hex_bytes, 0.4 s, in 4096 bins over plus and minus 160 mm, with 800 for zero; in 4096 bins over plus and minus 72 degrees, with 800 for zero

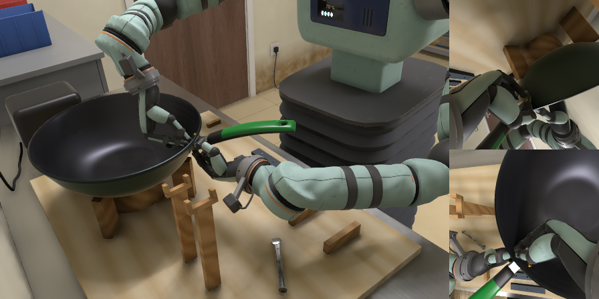R -99 379 602, 83 46 -31, -51 86 -8, 0, tips 12 35 104, 18 40 105, 3 38 104. L -85 390 604, -71 -53 46, 23 -79 -57, 4, tips 15 -26 90, 15 -49 91, 5 -36 60. Base. Camera 1397, -4 56 83, 100 7 0

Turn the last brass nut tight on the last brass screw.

800800800800800800FEC8008008008008008008008008008088148017798904DAEF27FE7E77FE7FD7EE809800800800800800800
